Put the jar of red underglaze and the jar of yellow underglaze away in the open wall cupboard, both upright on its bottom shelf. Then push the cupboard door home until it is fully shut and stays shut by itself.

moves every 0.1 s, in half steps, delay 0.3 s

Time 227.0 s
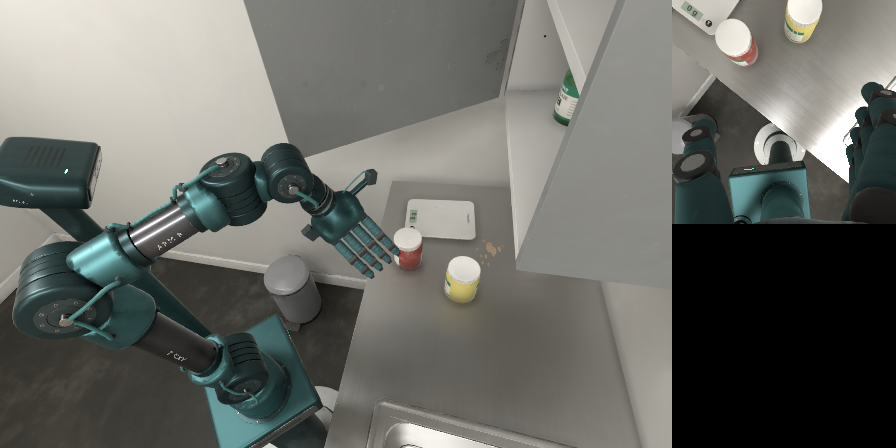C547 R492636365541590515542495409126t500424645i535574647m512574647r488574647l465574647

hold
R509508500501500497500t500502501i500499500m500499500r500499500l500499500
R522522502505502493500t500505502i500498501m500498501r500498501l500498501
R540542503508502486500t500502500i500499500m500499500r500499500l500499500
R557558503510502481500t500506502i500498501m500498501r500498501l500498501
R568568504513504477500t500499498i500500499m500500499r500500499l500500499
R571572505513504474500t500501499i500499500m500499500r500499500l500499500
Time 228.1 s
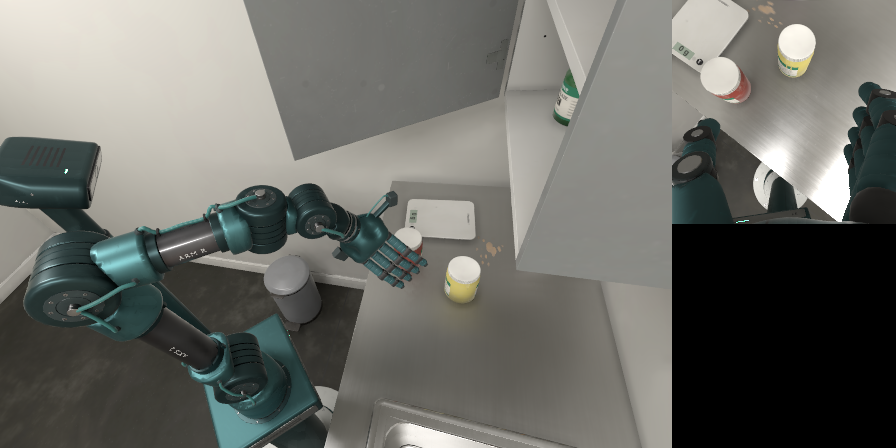C547 R510654366559578522538498408123t500429645i535571647m512571647r488571647l465571647

R568570504512504475500t500502499i500497499m500497499r500497499l500497499
R557560503511504478500t500502499i500496500m500496500r500496500l500496500
R545548503508504482500t500503499i500496500m500496500r500496500l500496500
R533534502507504487500t500501500i500499500m500499500r500499500l500499500
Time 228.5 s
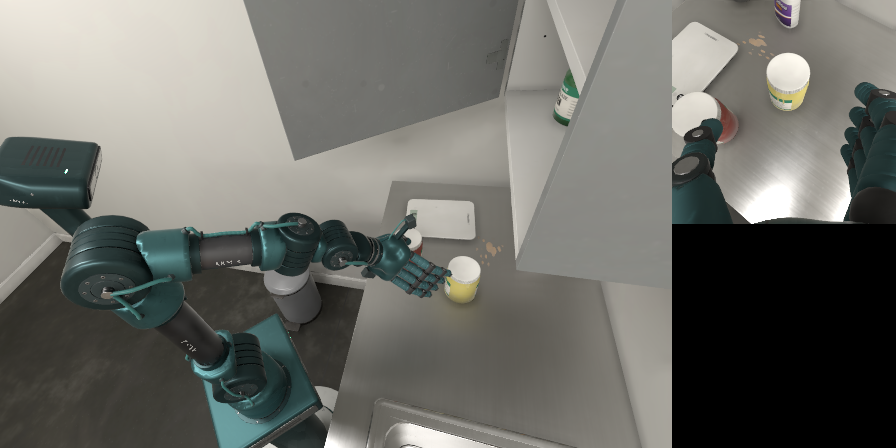C547 R525668367572564526535499406117t500432645i535567647m512567647r488567647l465567647

R519520501503502494500t500511503i500495501m500495501r500495501l500495501
Rt500501500i500499500m500499500r500499500l500499500
Rt500504501i500498500m500498500r500498500l500498500
Rt500511502i500495501m500495501r500495501l500495501
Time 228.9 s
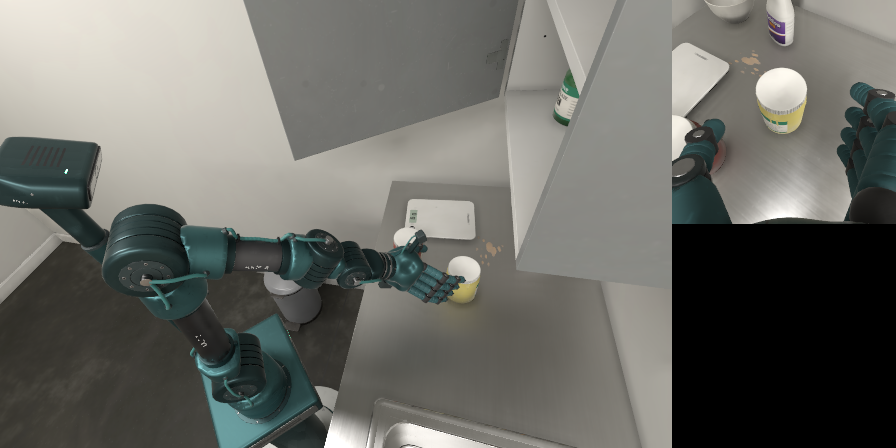C547 R532675368578556527533500406111t500435645i535564647m512564647r488564647l465564647

Rt500499500i500499500m500499500r500499500l500499500
R503504501501500497500t500497498i500501499m500501499r500501499l500501499
R512520505502500495500t500495498i500502499m500502499r500502499l500502499
R522542511503500489500t500498498i500500499m500500499r500500499l500500499
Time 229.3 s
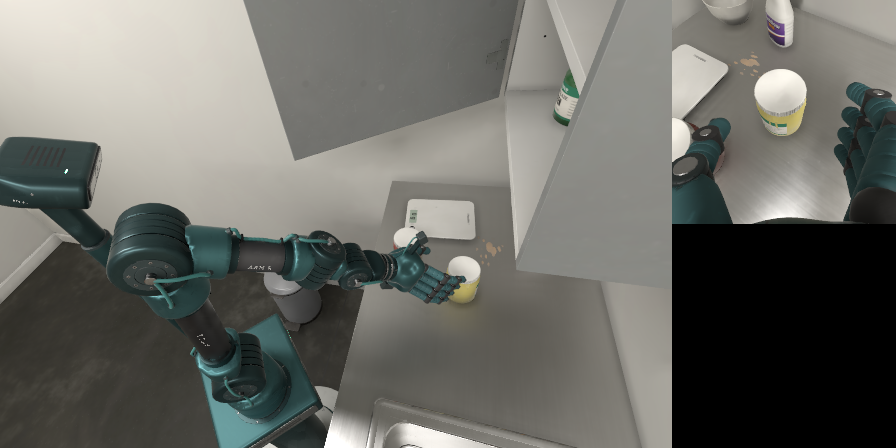C547 R532675367578556527533500406101t500441647i535560647m512560647r488560647l465560647

R535566518507500483500t500501499i500499500m500499500r500499500l500499500
R543580520508498477500t500507501i500496501m500496501r500496501l500496501
R549584519508498477500t500503499i500497500m500497500r500497500l500497500
R548580517506500478500t500506501i500497501m500497501r500497501l500497501
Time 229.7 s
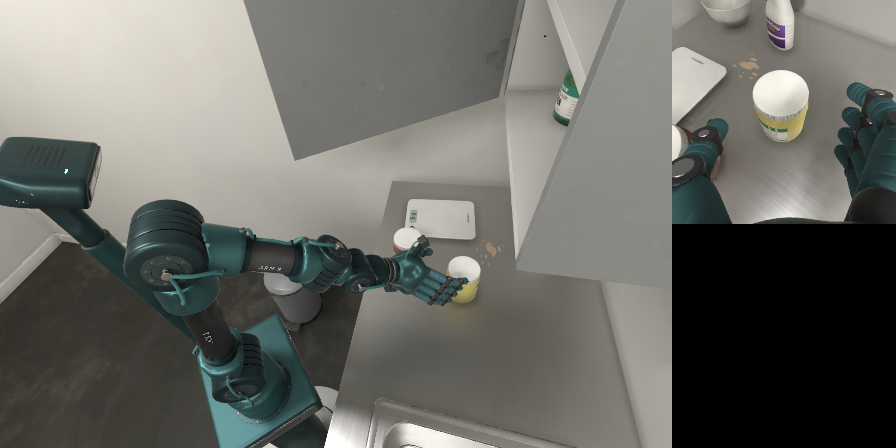C547 R536682370582550529533500406105t500437645i535561646m512561646r488561646l465561646

R546572518506500481500t500499500i500499500m500499500r500499500l500499500
R542562518506500485500t500501500i500497500m500497500r500497500l500497500
R534544513506500490500t500502499i500496499m500496499r500496499l500496499
R523530508503500494500t500503500i500496500m500496500r500496500l500496500
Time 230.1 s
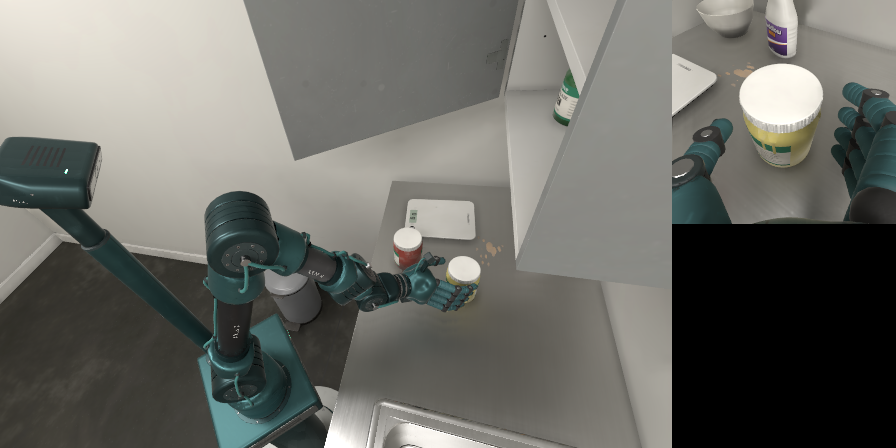C547 R546698373588536531534500406098t500441645i535557647m512557647r488557647l465557647

R511514503t500503500i500495500m500495500r500495500l500495500
R505506502499500498500t500503500i500495500m500495500r500495500l500495500
Rt500503500i500495500m500495500r500495500l500495500
R500500500t500504500i500495500m500495500r500495500l500495500
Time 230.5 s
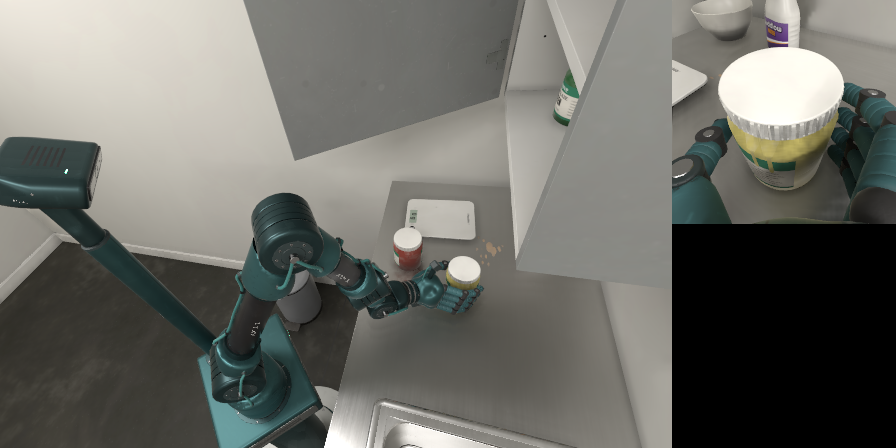C547 R551705375589531532534500406091t500443645i535553647m512553647r488553647l465553647

Rt500504500i500495500m500495500r500495500l500495500
Rt500504500i500495500m500495500r500495500l500495500
Rt500505500i500495500m500501500r500501500l500495500
Rt500505500i500495500m500502500r500501500l500495500
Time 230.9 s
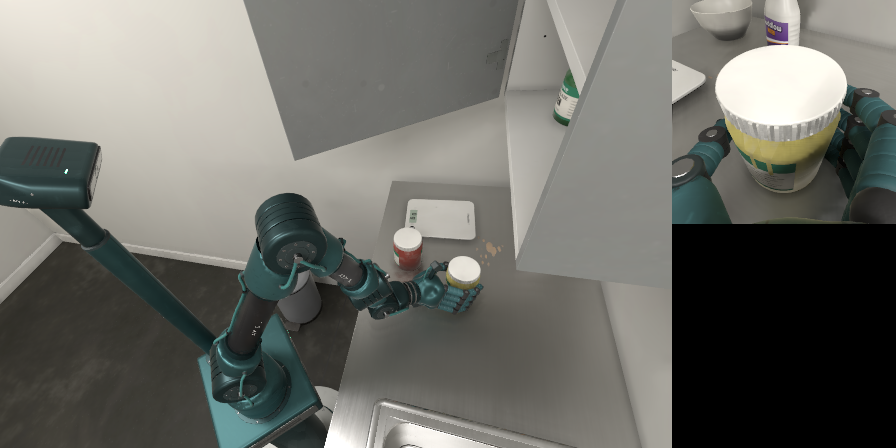C547 R551705375590531532534500406083t500446645i535547647m512547647r488547647l465547647

Rt500501500i500495500l500501500
Rt500505500i500499500m500498500r500499500l500499500
Rt500518499i500495500m500493500r500494500l500494500
Rt500530496i500490499m500488499r500489499l500488499
Rt500535494i500486498m500487499r500487499l500485498
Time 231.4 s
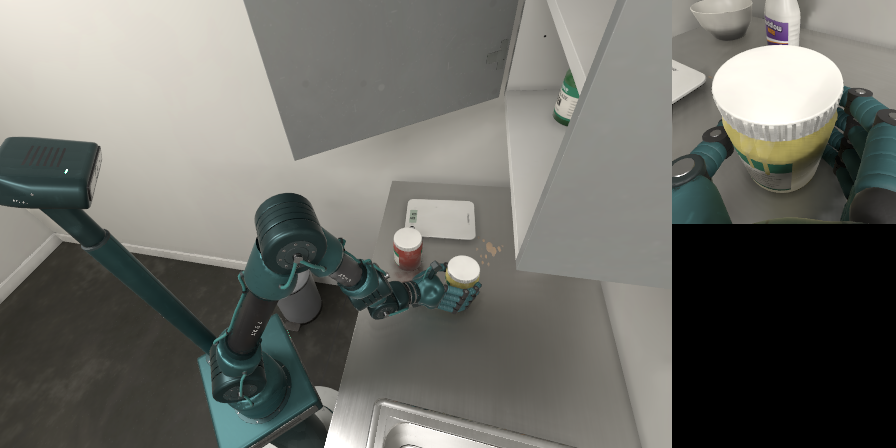C547 R551705375590531532534500406080t500448645i535543647m512547647r488546647l465545647

hold
Rt500534494i500484498m500486499r500485499l500483498
hold
Rm500486499r500486499
R500486500
R500464500
R498430501
R496406500500502500500
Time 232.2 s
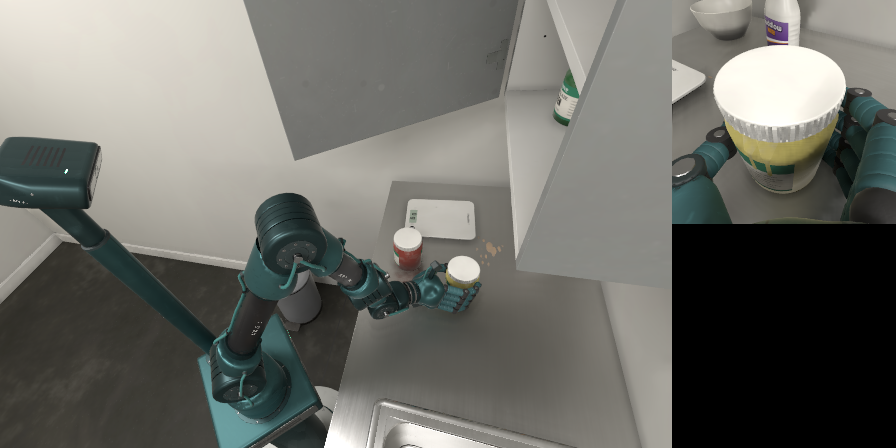C547 R551705375589531532534500406074t500452644i535541646m512544646r488544646l465544646

R490388499500506500500
R487382498500508500500
R484382500502510499500
R482384501502510499500
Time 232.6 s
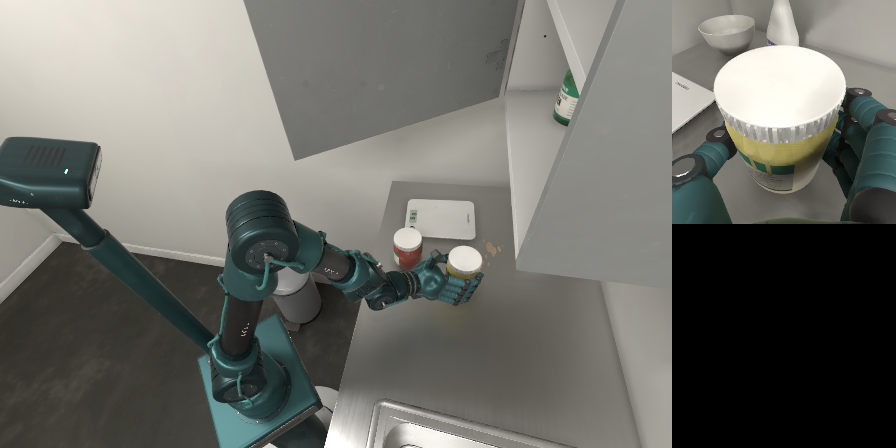C547 R550689375590531531532500405074t500452644i535541646m512544646r488544646l465544646

R480384502500510500500
R481382499500512500500
R481382499500512500500
R482386501499512498500
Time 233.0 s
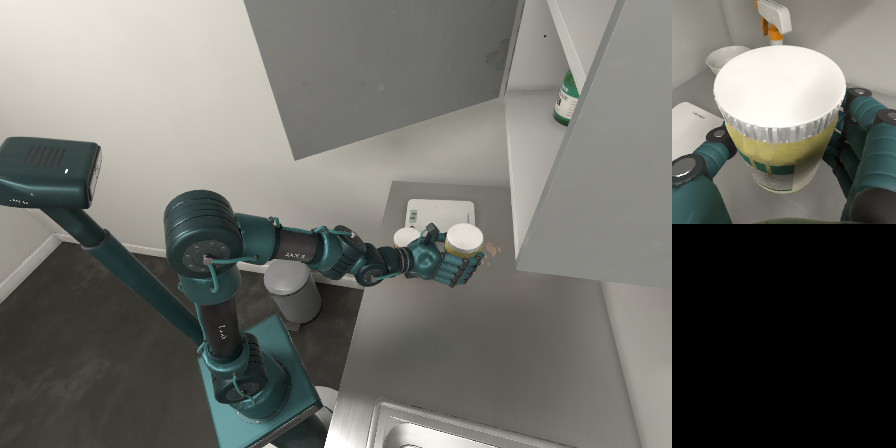C547 R547666375592531525526500403074t500452644i535541646m512544646r488544646l465544646

R482384501499512498500
R482386501500510500500
R481382499502510499500
R481386499502512499500
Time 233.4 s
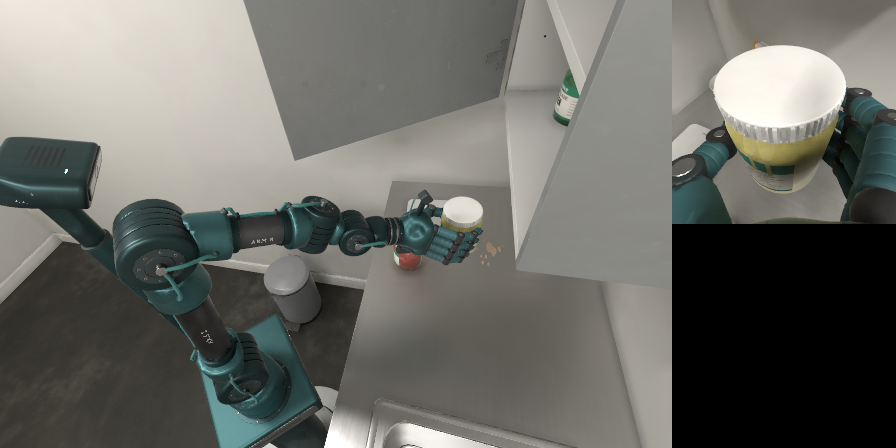C547 R543643375594531517518500402074t500452644i535541646m512544646r488544646l465544646

R480384502499512498500
R480386502500510500500
R481384499500510500500
R482384501500512500500
